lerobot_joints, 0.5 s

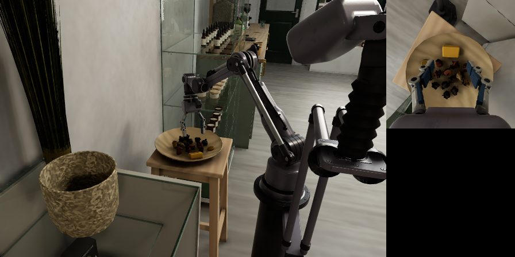R joints 45 50 121 3 109 12, 370 -354 866, -19 27 -95, 83 56 -1, 75. Camera 102 781 1464, 21 -87 -44, -97 -24 3
{"j1.pos": 45.2, "j2.pos": 50.5, "j3.pos": 120.9, "j4.pos": 3.4, "j5.pos": 108.7, "j6.pos": 11.7, "grip.pos": 71}

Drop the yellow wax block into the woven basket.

{"j1.pos": 45.0, "j2.pos": 54.4, "j3.pos": 127.5, "j4.pos": 3.5, "j5.pos": 108.8, "j6.pos": 13.5, "grip.pos": 71}
